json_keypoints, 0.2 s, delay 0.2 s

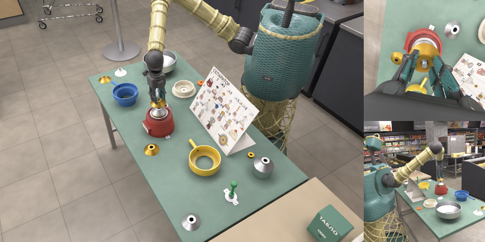R 652 -459 224, -1 0 -100, -89 45 1, 35. Base. Camera 1599 177 1192, -62 -33 -71, -47 89 0
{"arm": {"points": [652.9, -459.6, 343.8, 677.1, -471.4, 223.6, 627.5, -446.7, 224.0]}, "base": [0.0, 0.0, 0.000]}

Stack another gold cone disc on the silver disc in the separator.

{"arm": {"points": [652.1, -459.3, 294.3, 673.5, -469.4, 174.2, 630.4, -448.0, 174.3]}, "base": [-0.1, 0.0, 0.000]}
